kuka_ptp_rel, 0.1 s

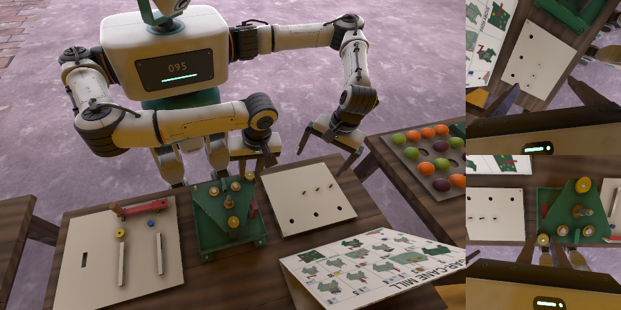R joints 97 -9 -90 74 -83 91 -84, 405 124 208, 0 0 -100, -22 -97 0, 36. L joints 112 70 -113 106 97 -86 -23, 426 371 189, 0 0 -100, -85 -53 0, 128. Torso joints 386. Base. Camera 688 -46 760, -54 22 -81, 35 94 2

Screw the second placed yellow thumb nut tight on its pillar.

R: PTP_REL {A1 -0.25, A2 0.27, A3 0.33, A4 0.43, A5 -0.46, A6 0.11, A7 -12.02}
